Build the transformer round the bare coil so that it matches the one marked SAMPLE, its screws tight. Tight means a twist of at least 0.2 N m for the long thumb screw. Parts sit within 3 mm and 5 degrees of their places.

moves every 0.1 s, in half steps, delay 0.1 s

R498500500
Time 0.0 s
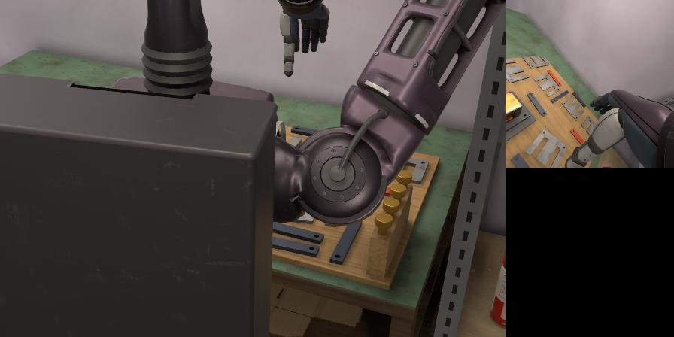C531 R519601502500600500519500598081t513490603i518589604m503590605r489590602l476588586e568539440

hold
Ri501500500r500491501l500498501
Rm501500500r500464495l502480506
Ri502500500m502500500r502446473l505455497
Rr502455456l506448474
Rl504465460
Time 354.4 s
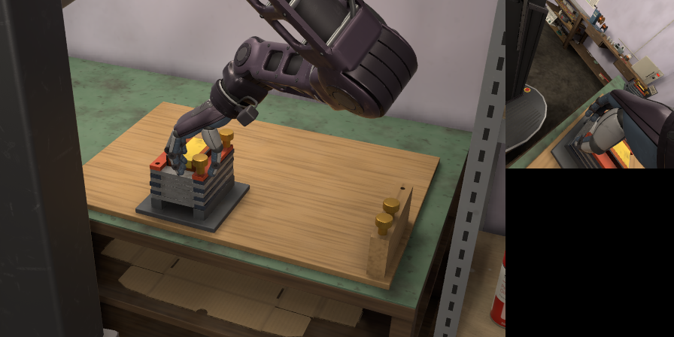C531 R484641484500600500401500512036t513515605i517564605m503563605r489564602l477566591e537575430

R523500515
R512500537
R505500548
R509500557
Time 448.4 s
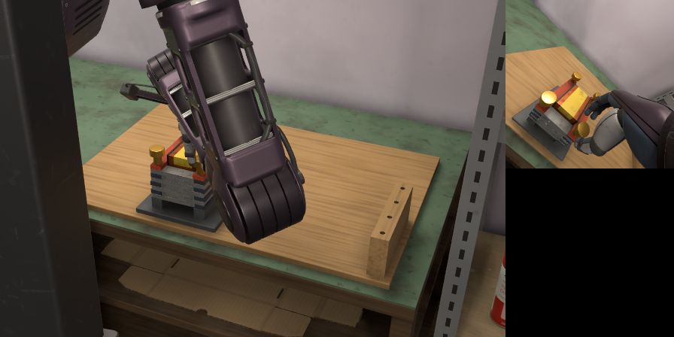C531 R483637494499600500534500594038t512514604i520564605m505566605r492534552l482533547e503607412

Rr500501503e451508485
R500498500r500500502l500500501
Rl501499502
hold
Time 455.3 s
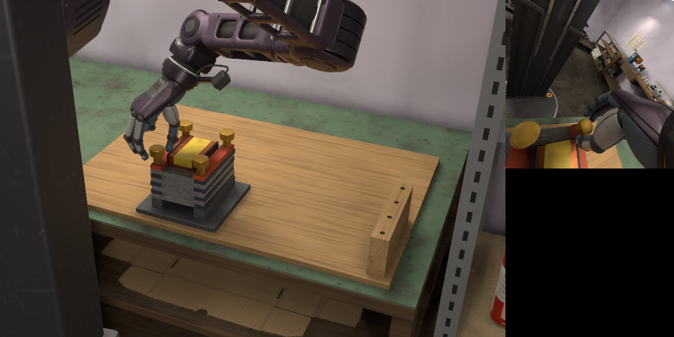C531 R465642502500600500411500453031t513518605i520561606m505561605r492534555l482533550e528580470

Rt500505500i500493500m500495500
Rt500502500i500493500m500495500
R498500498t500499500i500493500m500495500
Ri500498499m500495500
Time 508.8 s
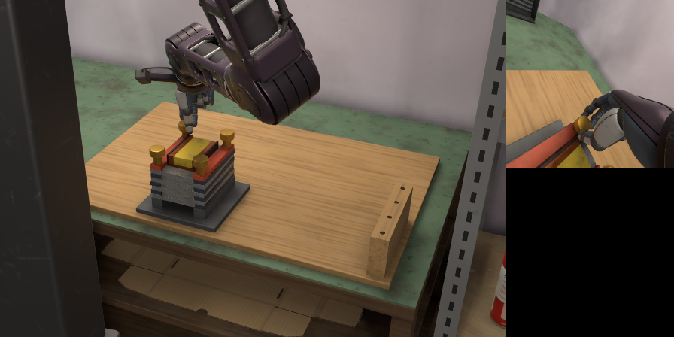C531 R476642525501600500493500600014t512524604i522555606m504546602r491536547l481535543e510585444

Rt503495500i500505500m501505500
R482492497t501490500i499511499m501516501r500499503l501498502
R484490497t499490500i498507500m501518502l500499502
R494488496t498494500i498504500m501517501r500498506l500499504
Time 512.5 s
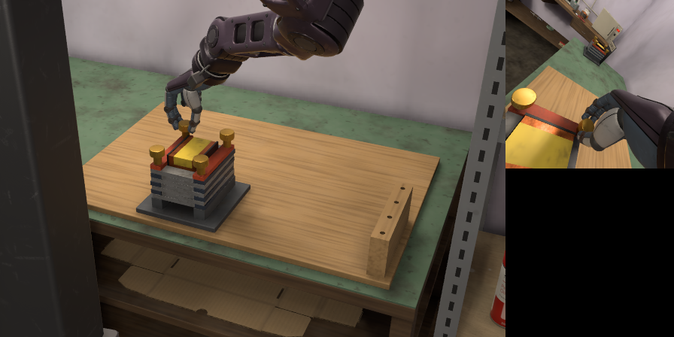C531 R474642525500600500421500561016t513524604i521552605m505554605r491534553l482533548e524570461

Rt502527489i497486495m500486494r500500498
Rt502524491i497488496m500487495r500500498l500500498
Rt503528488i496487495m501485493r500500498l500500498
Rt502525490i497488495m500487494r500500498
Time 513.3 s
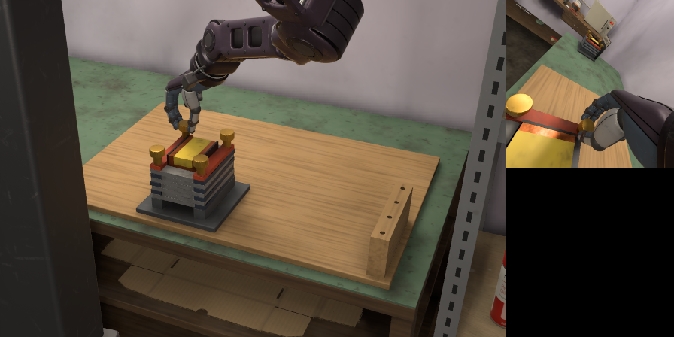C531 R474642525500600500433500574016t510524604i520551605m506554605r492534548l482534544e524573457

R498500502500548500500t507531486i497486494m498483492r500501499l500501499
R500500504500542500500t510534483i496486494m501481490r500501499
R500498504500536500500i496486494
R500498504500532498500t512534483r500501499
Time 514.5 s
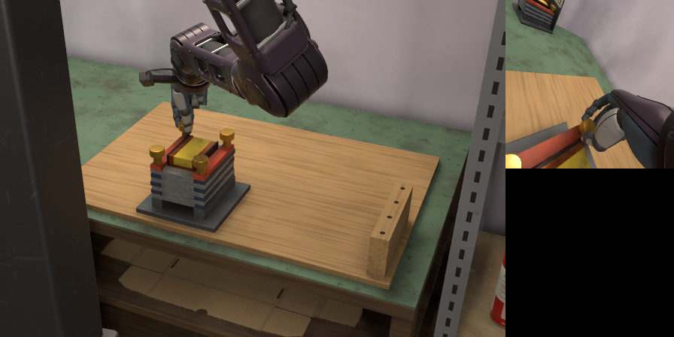C531 R474642525499600500479500598014t507525603i520550605m499552604r492536547l482535543e513583446

R502498502500510498500
R500500500500498500500t514534483i497482492m505482491
R500500500500494500500
hold
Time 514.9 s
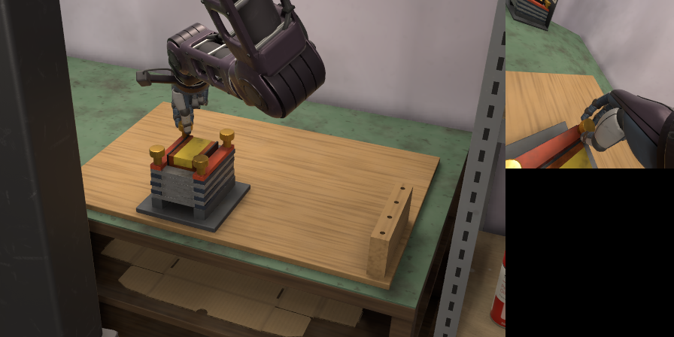C531 R475642525500600501481499598014t511525604i525549604m506553605r492536547l482535543e513583446

Rt511534482i491480489m498483492
Rt510535482i490479489m497484493
R488500495500504500500
R490500497498514500500t512535482i494480490m498483492
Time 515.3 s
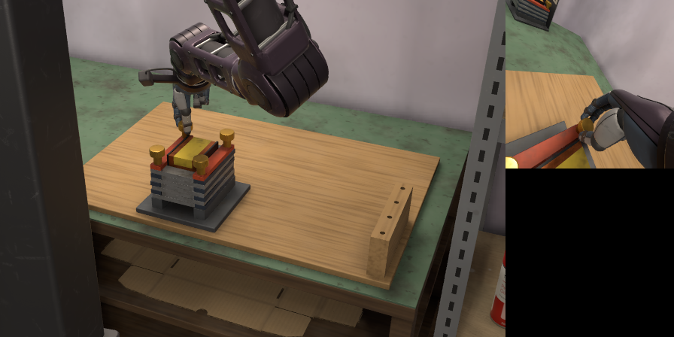C531 R474642525500600501482499598016t509524604i520551605m507554605r492536547l482535543e513583446

R492500498498520500500i497481491
Rt516536481i497482492m497482491
R496500498t514535481i498484493m499481490
R504500492498502498500t496513493m501484492
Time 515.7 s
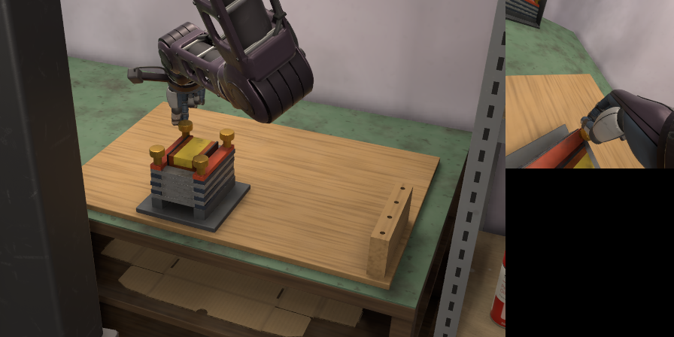C531 R472642526500600500491500600000t524551592i515545603m502550604r492536547l482535543e509585445

Rt493503500i502488495m502485493
hold
Rt493504499i500487495m498484492
Rt492506497i499486494m495483491
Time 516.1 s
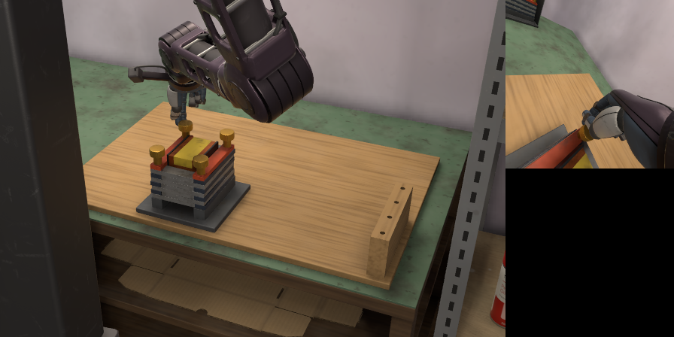C531 R473642526500600500491500600000t525551593i517544603m509550605r492536547l482535543e509585445

R503502488m496482491
Rt492507497
Rt490501501i498491496m497485494r500501498l500501498
R500498496500500500500t489494505i498496498m497489496
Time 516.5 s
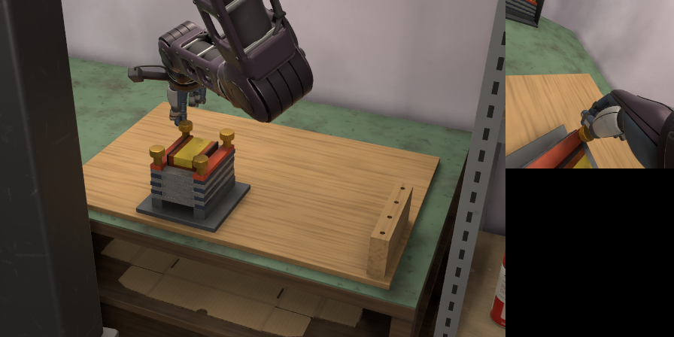C531 R473642526500600501491499600000t527550595i519543603m508549605r492536547l482535543e509585445

Rt488486508i500500499m497493498
Rt489480509i502504500m497498499
Rr500499502l501499502
Ri501504501r500499503l501499503
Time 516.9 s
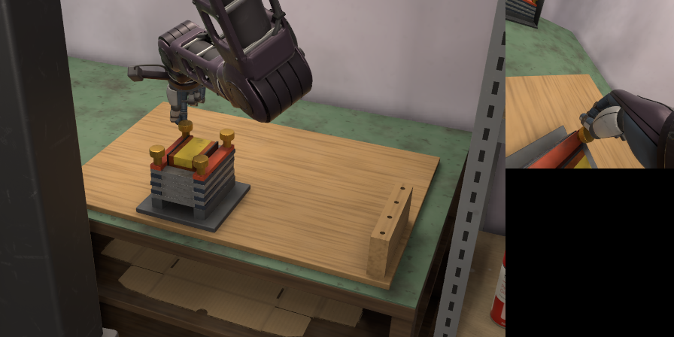C531 R472641526499600501491499600000t525544599i518544603m506550606r492537545l481536541e509585445

Rt491486505i499504502r500499504l501499503
R506502492t493489502i499504501m499498498r500499503l501499503
R515502487498500498500t494486502i501510502m500505500r500499503l500499503
R517502487t494481502i502516501m500511499l500499503
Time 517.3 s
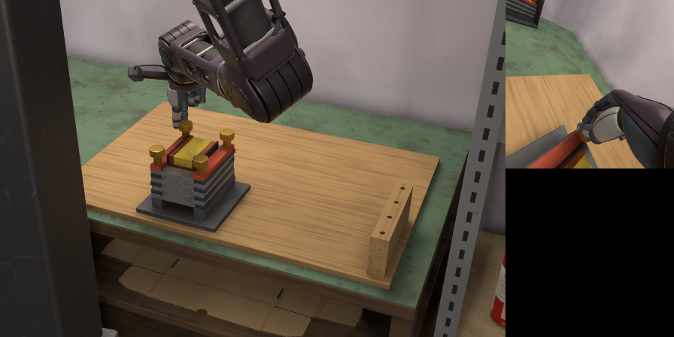C531 R473641526499600501491499600005t521534602i517550605m505553606r492535550l482534545e509585445

R513500489t492479502i502515500m500511499r500497504l500500503
R511498491498500498500t490475502m500509499r500498503
R502494496t493489500i500503500m500504500l500500501
R498490500t498498500r500500501l500500501
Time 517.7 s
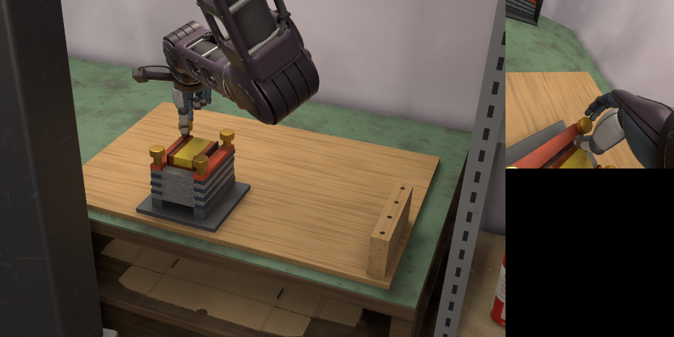C531 R475641524500600500492500600040t513512604i519565605m506564605r492533553l482534548e511585444

R496484502t500502500i500499500
R496480502t501503500r500501502l500499502
R498480500t500503500i501499500
R498484498
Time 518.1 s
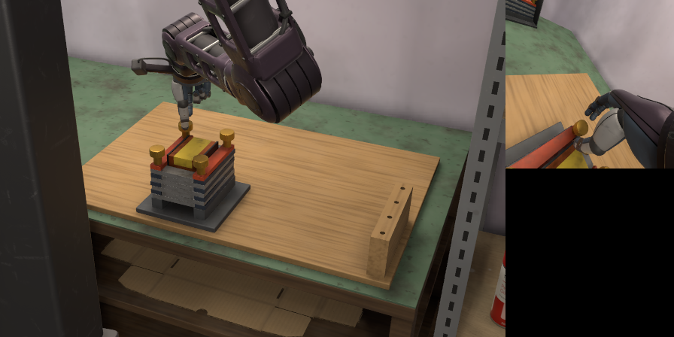C531 R475637524500600500492500600037t513514604i519564605m506564605r492533555l482533550e512584444

hold
hold
hold
hold
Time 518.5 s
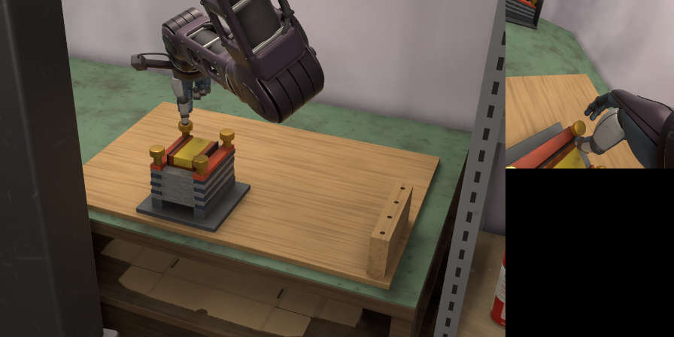C531 R475636524500600500492500600036t513515604i520564605m506564605r492534555l482533550e512584444

R502498498500490500500
R506494498500480500500
R510490497500464500500
R514486495500450500500
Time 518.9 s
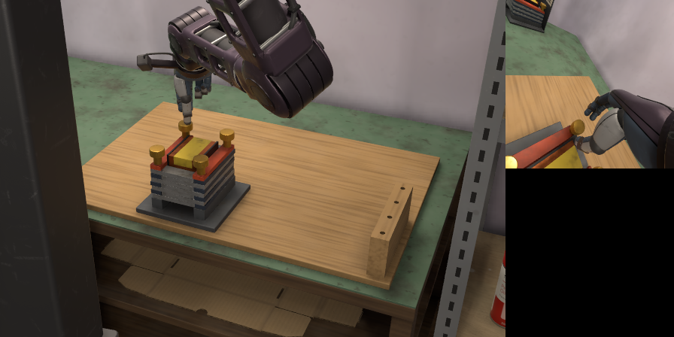C531 R476635524500600500481500598036t513515604i520564605m506564605r492534555l482533550e515583444

R518486493498436500500
R521488491498430502500
R518492493500438502500
R514494495500452502500
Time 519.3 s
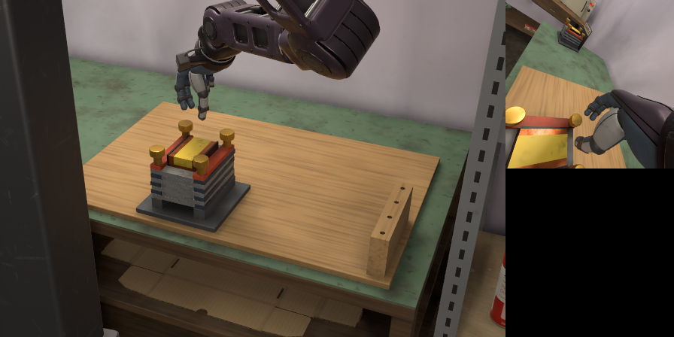C531 R480633522501600500440501580036t513515604i520564605m506564605r492534555l482533550e528573450

R512496495498460500500
R510498495498462500500
R510498495500462502500
R510498495500460502500
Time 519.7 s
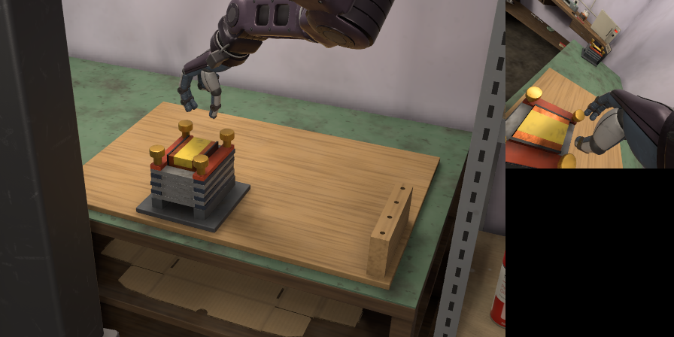C531 R482632521500600500419501558036t513515604i520564605m506564605r492534555l482533550e533566456

R510500495500460500500
R510500497500458500500
R514500493500446500500
R519500491500432500500
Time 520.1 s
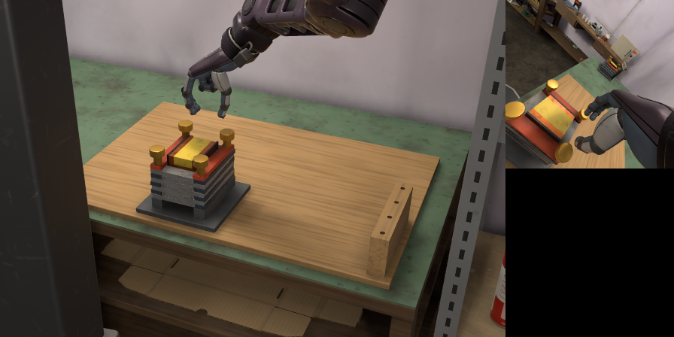C531 R486632520500600500403500525036t513515604i520564605m506564605r492534555l482533550e532563461

R521506491500422500500
R523508491500422500500
R519510491498432498500e465488550
R514512493498442498500e469482548
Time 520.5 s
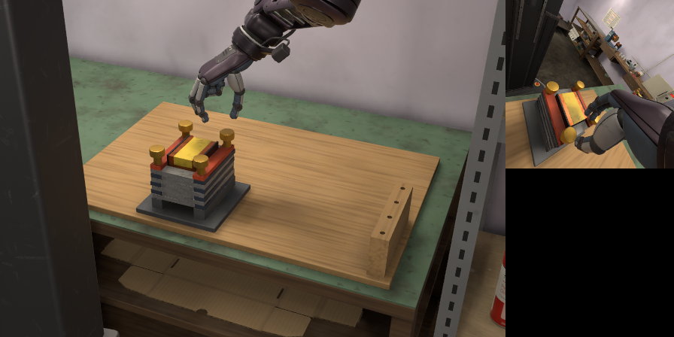C531 R490634518499600500403499477036t513515604i520564605m506564605r492534555l482533550e527562468

R512510495500456498500e476482539
R508506496500472498500e485486525
R504502496500486498500e493492514
hold
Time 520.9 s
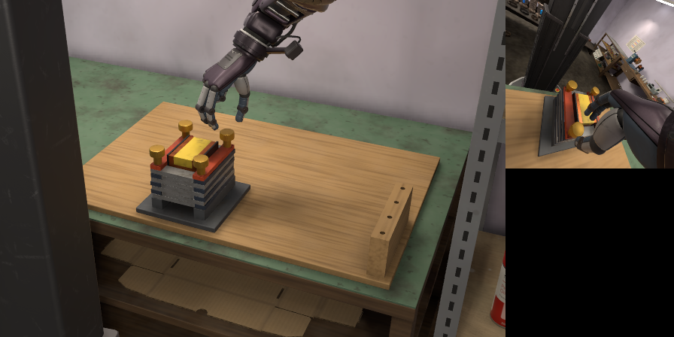C531 R493636518500600500413500450036t513515604i520564605m506564605r492534555l482533550e522559476

hold
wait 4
R496506498t500503500i500498500m500498500
R496512498t501510498i499495499m500495499r500500499l500500499
R496520498t500504500i500498500m500498500r499500500e487500509
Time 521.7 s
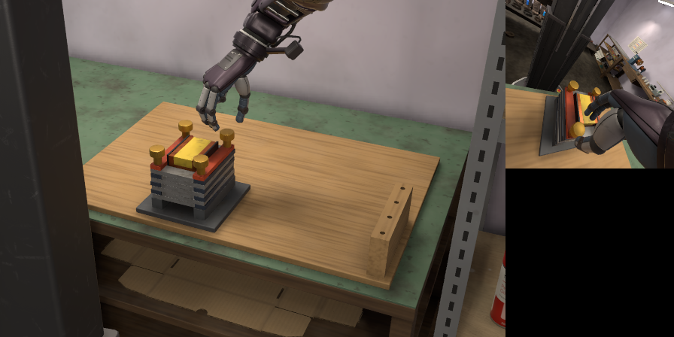C531 R493636518500600500413500450035t513516604i520563605m506563605r492534555l482533550e522559477

R498524498t501511498i500494499m499494499r500500498l500500498
R498522500502500500500t499496501i500501501m500501501r500500501l501500500
R498516500i500501500
R496508498t499494501r500500501
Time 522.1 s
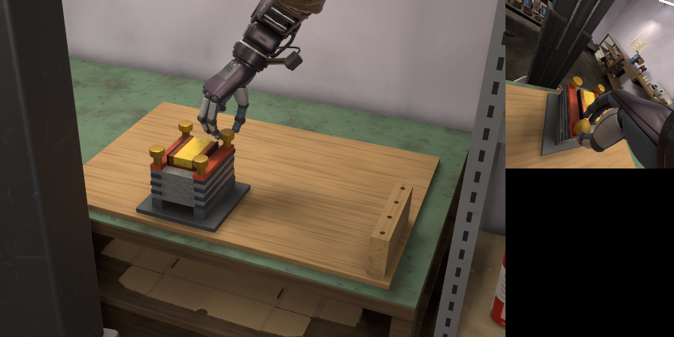C531 R493641518500600500413500450024t513522604i520558605m505558605r492534554l482533549e518560478

R496500498500500500500t500497500m500501500l500500501
Rt500499500
hold
Rt500506500i500496500m500494500
hold
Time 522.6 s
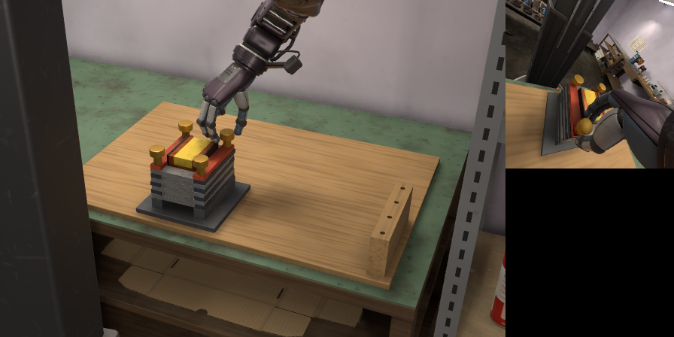C531 R492642518500600500413500450031t512517604i520561605m505561605r492533556l482533550e517561478

Ri500496500
R498500498t501500500i500496500m500494500
Rt500499500i500496501m500494500
Rm500497500
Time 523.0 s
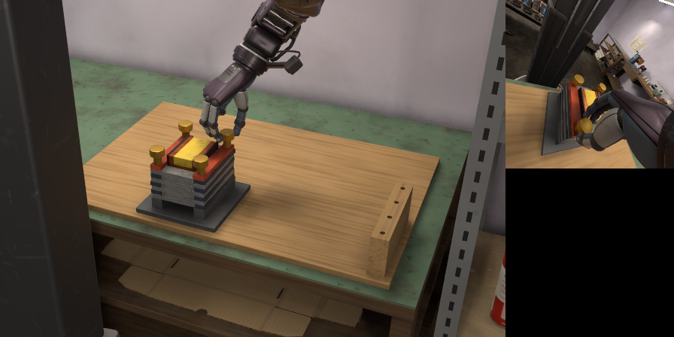C531 R493642518500600500413500450021t513521605i520556605m505554606r492533556l482533550e517561478

Ri500495500m500500499
Ri500493499
Rt501509498i500495498m500494498
Rt502522493i498490496m499488495r500500498l500500498
Rt503532487i497484493m499483492
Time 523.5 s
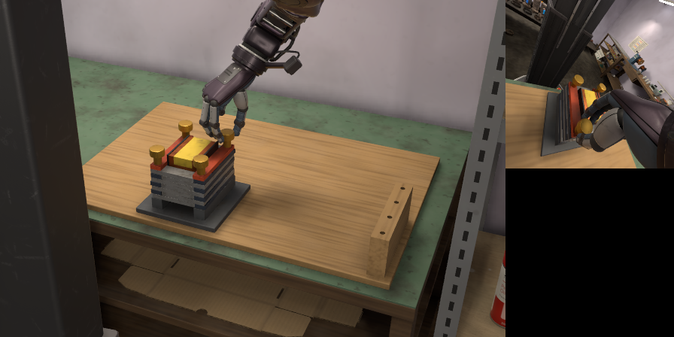C531 R492642517500600500413500450019t513521605i521553606m506552605r492533555l482533550e517561478

Rt504536484i497481492m499482491r500500497l501500498
Rt503528489i497484494m499486493l501500498
Rr500500498
Rt503526490m503489495r500500498l500500498
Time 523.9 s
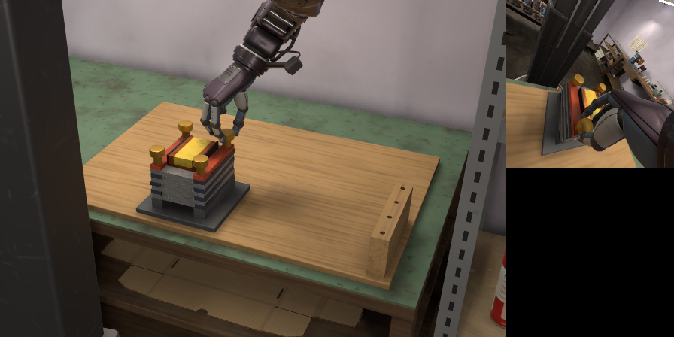C531 R493642518500600500413500450015t513523604i520553606m503549605r492533552l483533547e517561478

Ri497484494r500500498l500500498
Rt503528488i498483493m501487494r500500498
R498500498500504500500t503531486i497482493m500485493r500500498l500500498
R500500498500524500500t503534483i496480491m499484491r500500498
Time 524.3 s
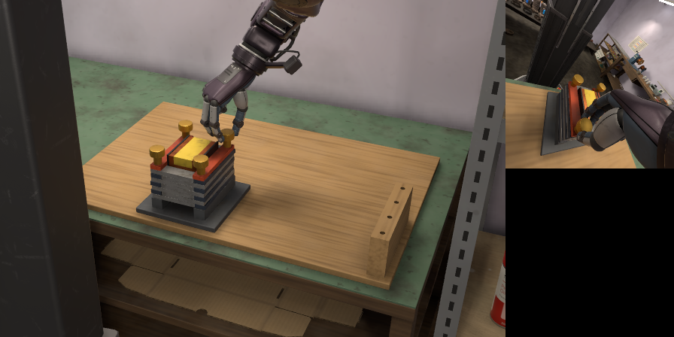C531 R492642518500600500413500451016t514523604i522552606m506550605r492533550l482533545e517561478

R500498496500544500500m498484492l500501498
R500498496500554500500r500501499
R500498494500552500500t505534483i491483492
R498498494500534500500
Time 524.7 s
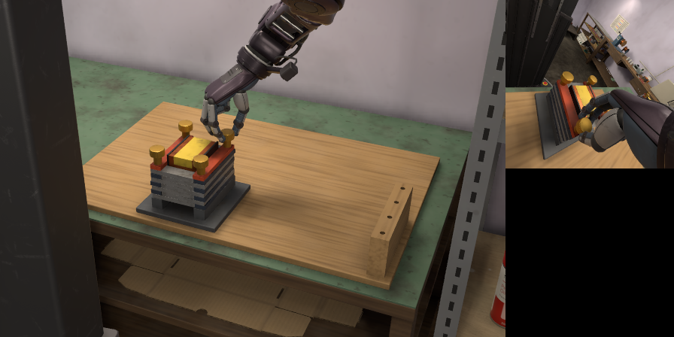C531 R492642518500600500401500484013t508524604i526549604m508552605r492534548l482534543e525562471

R498498496500514500500t511533484m496482490r499501499l500501499
hold
Rt514533484m496481490
R498498498500504500500
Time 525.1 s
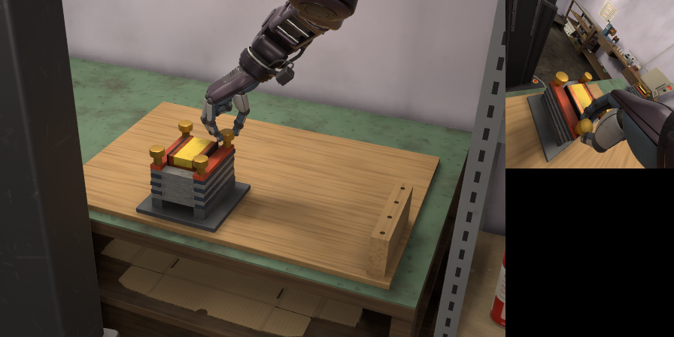C531 R492642518500600500401500489014t507524604i523550605m508552605r491535547l482535543e527562469

R498498498500524500500t515534483i494482492r500501499e519494485
R498498498500542500500
R498498496500532500500
hold
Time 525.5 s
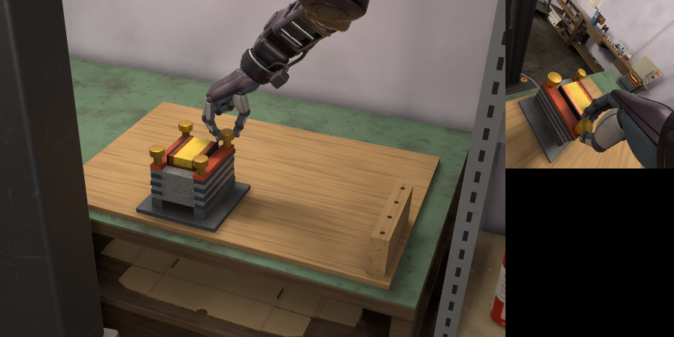C531 R493642518499600500400499509015t509524604i522551605m508552605r492535547l482535542e530561466

Rt515535483i494481491r500501500
R496498496500502500500
hold
R496498494500504500500t515535482i491480490m496481490
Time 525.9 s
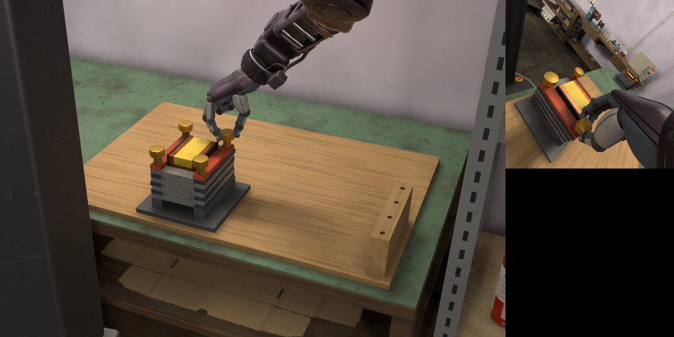C531 R493642518499600500401499511014t510524604i526549605m508551605r492536547l482535542e531561466

R496500492500524498500
R496498494500540500500
R496498494500532500500t514536481i496479490m498483491
Rt512536481i497480491
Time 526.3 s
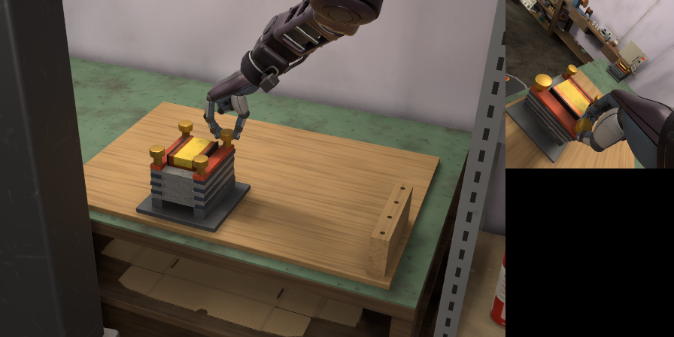C531 R493642518500600500404500530016t515522604i518552605m505549605r492536547l482535542e534561462

Rm500486492
R496498496t507535482m503489494
Rt501526490i502483494m502491496
Rt495506499i501495499m497495498
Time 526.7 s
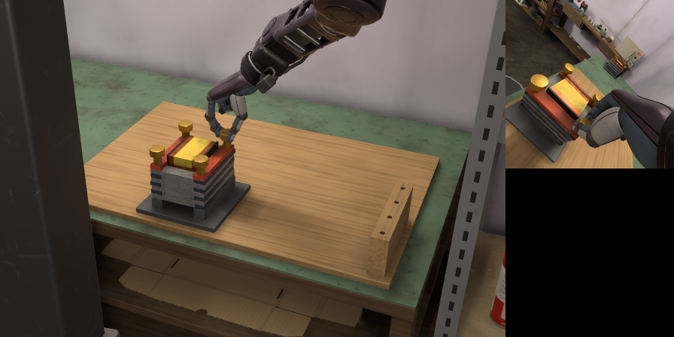C531 R492642519500600500405499531001t530535599i515551605m506547604r492536547l482535542e534561462

R505494490t493478508i499505501m496502500
R507492490t494472509i499508501m496505500
Rt494473508i499510501m497507500
R508498502t491469506i501511500m499516500r500499504l500499503
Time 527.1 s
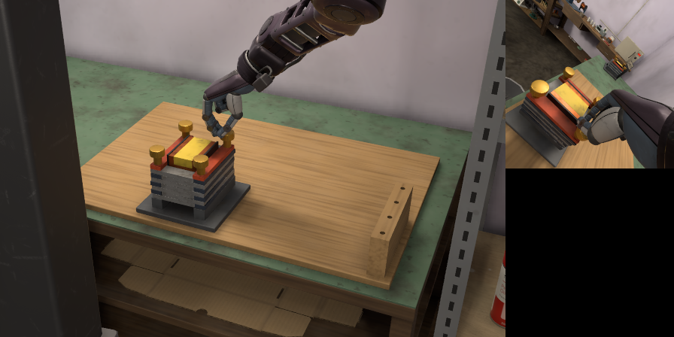C531 R492641517500600500405500531014t523527602i516555605m500551605r492536547l482535542e534560461

R502496504t489477502i502508500m502516500r500499503
R496486502t492492501i503505500m505513501r500498506l500498505
R494480500t495502500i503502500m503504501r500500503l500499502
R496478498t499507500m503498500r500501503
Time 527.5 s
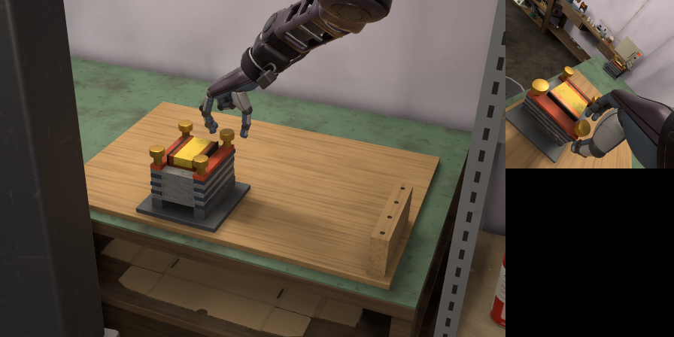C531 R493639518500600500405500531044t513509605i518563605m503566605r492534551l482533546e535560461

R498478498t500505500r500500502l501500501
Rr500500502
hold
Rr500499501l500500501
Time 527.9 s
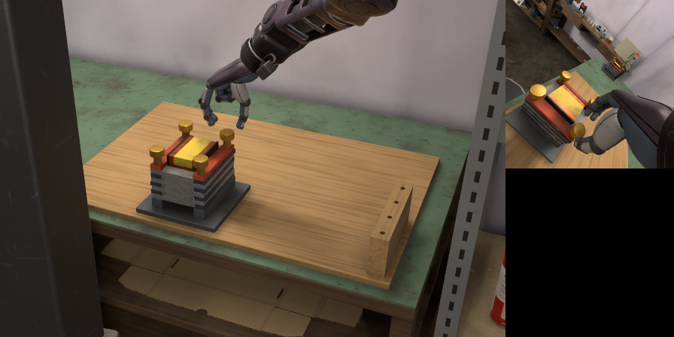C531 R493636517500600500405500531036t513515605i519563605m505564605r492535554l482533548e537557461

Rl500500502
R498498498
R496494494500492500500r500500501
R493492486500484500500e504490504
R487488475500470500500
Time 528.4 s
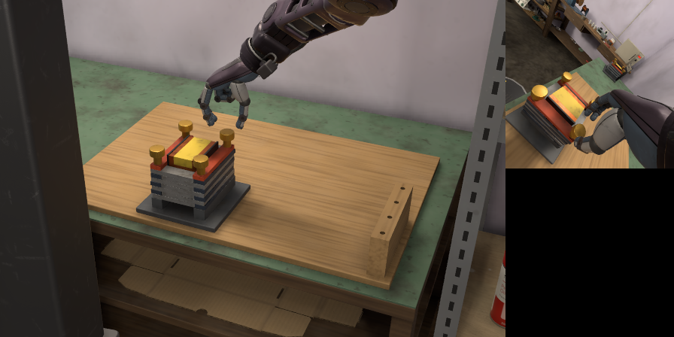C531 R492635516500600500403500526036t513515605i519563605m505564605r492534556l482533550e537557461

R482486465500458500500
R479488455500446500500
R477490447500438500500
R477496445498434500500
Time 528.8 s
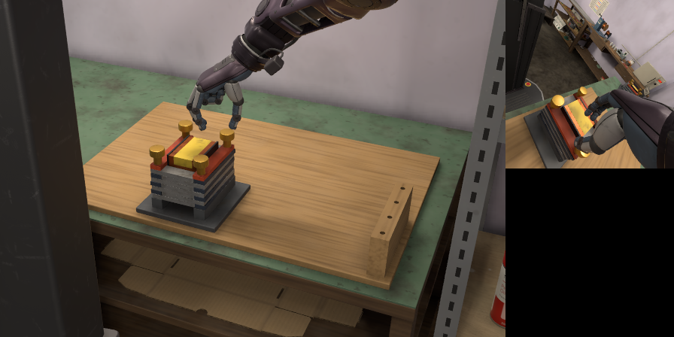C531 R488633507500600501401500489036t513515605i519563605m505564605r492534556l482533550e537556462

R477504447498434500500
R477510453500440500500e485504521
R480514459500450500500
R486512469500464498500
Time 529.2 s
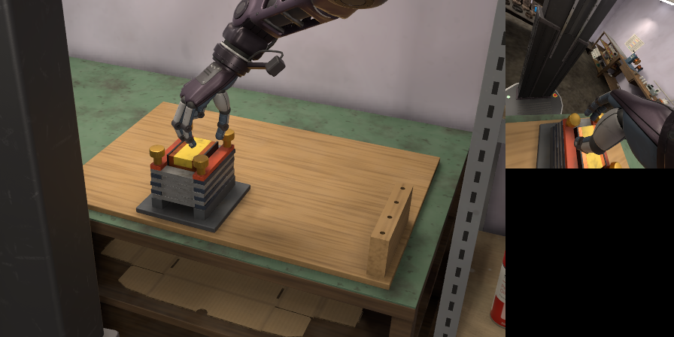C531 R484635497499600501415500448036t513515605i519563605m505564605r492534556l482533550e535557466

R489508479498476498500
hold
hold
R498500500500500500500
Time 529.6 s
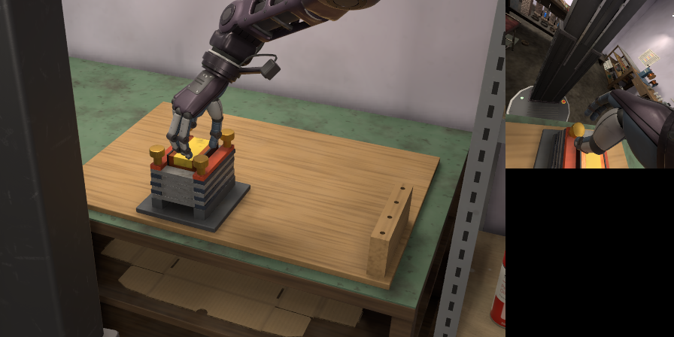C531 R483636494500600500421500439036t513515605i519563605m505564605r492534556l482533550e533557467

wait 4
R498504498t500503500i500499500
R498510498t500511498i500495499m500496499r500500498l500500499
R498520500t500505499i500498500m500498500r500500499l500500501
R498524500t501512497i500493499m500494499r500500498l500500499
